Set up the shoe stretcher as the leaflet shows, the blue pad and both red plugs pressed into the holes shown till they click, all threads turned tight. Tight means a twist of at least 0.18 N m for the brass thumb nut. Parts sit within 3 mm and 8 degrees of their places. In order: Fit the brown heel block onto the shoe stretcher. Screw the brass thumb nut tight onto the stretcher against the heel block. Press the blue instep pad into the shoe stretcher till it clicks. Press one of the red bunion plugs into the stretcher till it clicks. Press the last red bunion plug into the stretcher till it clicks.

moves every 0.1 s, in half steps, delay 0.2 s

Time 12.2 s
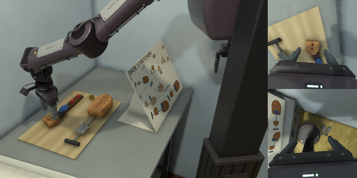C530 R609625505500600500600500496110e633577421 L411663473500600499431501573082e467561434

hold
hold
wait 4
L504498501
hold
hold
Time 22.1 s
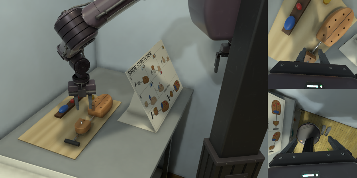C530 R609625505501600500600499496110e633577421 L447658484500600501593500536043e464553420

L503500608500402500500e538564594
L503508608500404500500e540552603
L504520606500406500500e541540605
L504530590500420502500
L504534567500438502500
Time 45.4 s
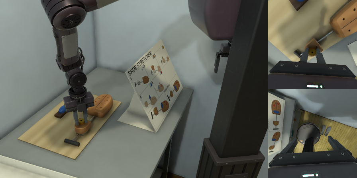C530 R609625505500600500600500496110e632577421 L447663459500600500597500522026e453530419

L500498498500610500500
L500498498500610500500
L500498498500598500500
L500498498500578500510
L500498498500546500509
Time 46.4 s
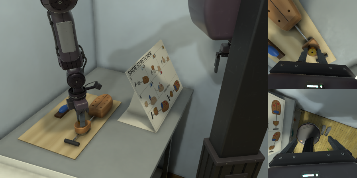C530 R609625505501600500600499496110e633577421 L447663459500600500545500411036e450525427

hold
L502498499502466500500
L502498499502430500500e504506484
L502498499500406500500
L502498499500390500500
L502498500500386500500e514520470
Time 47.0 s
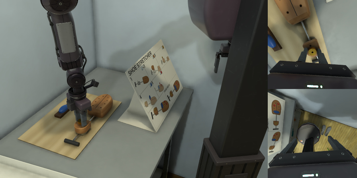C530 R609625505500600500600500496110e632577421 L447663459500600501573500432035e450526426

L502498499500386500500
L502498499500384500500
L502498499500384500500e527536457
L502498499500384500500
L501500496500386500500
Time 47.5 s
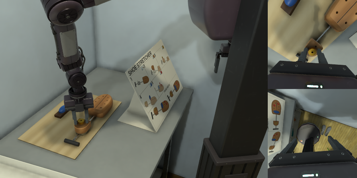C530 R609625505500600500600500496110e632577421 L447663460500600501590500544035e456533415

L500500498500386500500
L502498500500384500500
L502498500500384500500e547550469
L502498499500386500500
L502498499500386500500
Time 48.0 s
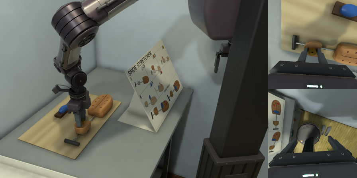C530 R609625505501600500600499496110e632577421 L447663459500600501501499600035e467545405

L502498499500384500500
L502500499500384500500
L502500500500386500500e556552498
L502498500500386500500
L502498499500384500500
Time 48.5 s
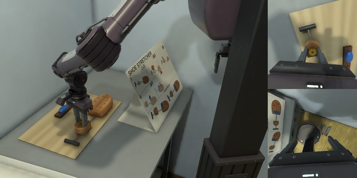C530 R609625505500600500600499496110e632577421 L447663459500600501411500546035e481559401

L500500498500384500500
L502500500500386500500
L502498500500386500500
L502498499500392500477
L502500499500422500500
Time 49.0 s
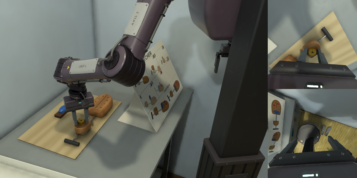C530 R609625505501600500600499496110e633577421 L447663459500600500419500442035e497571405

L500500500500456500500
L500498500500482500500
hold
L502498499500500500500
hold
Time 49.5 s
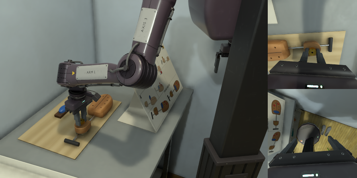C530 R609625505501600500600499496110e633577421 L447663459500600500448500414026e503575409

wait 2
L502498499500534500500
L502498499500568500500
L500498498500592500500
L500498498500604500500e450464479
L500498500500610500500
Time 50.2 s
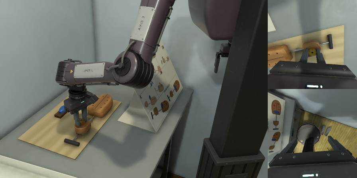C530 R609625505500600500600500496110e633577421 L447663459500600500428500430026e499572406

L502498500500610502500
L502498500500610502500
L502498499500612500500
L502498499500612500500
L502498499500610502500
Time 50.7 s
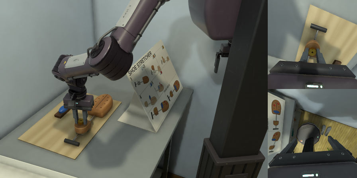C530 R609625505500600500600500496110e633577421 L447663459500600500407500536026e481558402

L502498499500610502500e454458509
L502498499500610500500
L502498500500612500500
L502498499500612500500
L502498499500610500500
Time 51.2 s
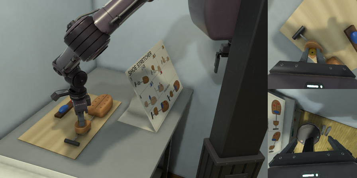C530 R609625505500600500600500496110e632577421 L447663459500600500486500599026e467546405

L502498499500610500500
L502498499502612500500e467462533
L502498499502612500500
L502498499500610500500
L502498499500610500500
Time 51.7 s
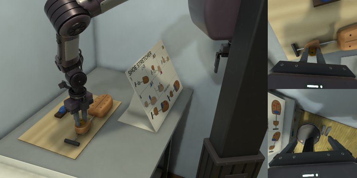C530 R609625505500600500600500496110e633577421 L447663459500600500580500560026e456534414

L502498499500610500500
L500498498500610500500
L500498498502612500500e490486522
L500498498502610500500
L500498498500598502500
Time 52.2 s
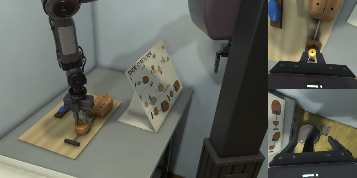C530 R609625505500600500600500496110e633577421 L447663459500600500592500460026e451527424

L500498500500578502510
L500498500500546500509
hold
L502498499
hold
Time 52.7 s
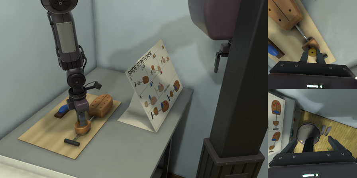C530 R609625505500600500600499496110e633577421 L447663459500600500545500411026e450526427

hold
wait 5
L503498497
hold
hold
hold
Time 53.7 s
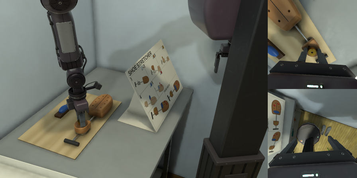C530 R609625505500600500600500496110e633577421 L447663459501600500545500411035e450526427

L502498499500466502500
L502498499500430502500
L502500499502408500500e507512481
L500498500502394500500
L501498496500388500500
L502498499500388500500e514520469
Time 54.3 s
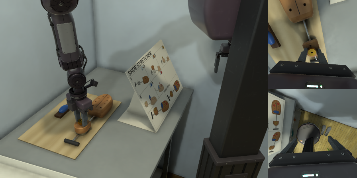C530 R609625505500600500600499496110e632577421 L447664459500600500585500448035e451527423

L502498499500386500500
L500498498500386500500e525532459
L502498499500386500500
L502498499500386500500
L502498499500388500500
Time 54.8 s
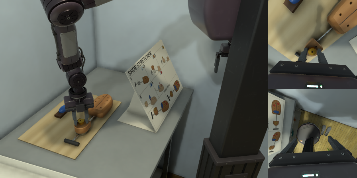C530 R609625505500600500600500496110e632577421 L447663459500600500591500541035e455532416

L502500499500388500500e542548463
L502500500500388500500
L502498500500386500500
L500498498500386500500
L502500499500388500500
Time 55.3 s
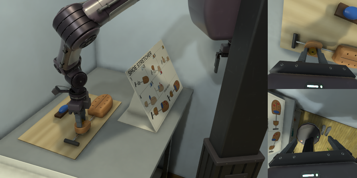C530 R609625505501600500600499496110e632577421 L447663459500600500495500600035e468547404

L502500499500388500500e554552489
L502498499500388500500
L502498499500388500500
L502498500500386500500
L500500500498386500500
